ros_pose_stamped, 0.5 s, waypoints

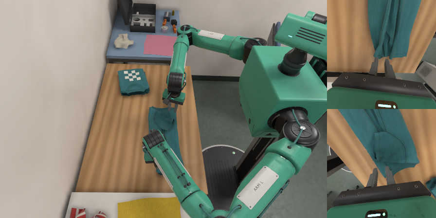R 460 -128 90, -2 1 -100, 95 -32 -2, 23. L 527 198 73, -17 0 -99, -99 1 17, 19. Base. Camera 570 647 999, -5 -65 -76, -100 2 5
right_pose: {position: {x: 0.4604, y: -0.1280, z: 0.0899}, orientation: {x: -0.812, y: -0.584, z: 0.004, w: 0.010}}
right_gripper: {position: 0.0227}
left_pose: {position: {x: 0.5268, y: 0.1984, z: 0.0728}, orientation: {x: 0.701, y: -0.708, z: -0.061, w: 0.059}}
left_gripper: {position: 0.0191}
base: {forward: 0.0000, left: 0.0000, turn_left: 0.000}

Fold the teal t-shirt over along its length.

right_pose: {position: {x: 0.4972, y: -0.1473, z: 0.0951}, orientation: {x: -0.910, y: -0.414, z: -0.003, w: 0.003}}
right_gripper: {position: 0.0257}
left_pose: {position: {x: 0.5452, y: 0.1961, z: 0.0727}, orientation: {x: 0.694, y: -0.701, z: -0.116, w: 0.116}}
left_gripper: {position: 0.0221}
base: {forward: 0.0000, left: -0.0001, turn_left: 0.000}
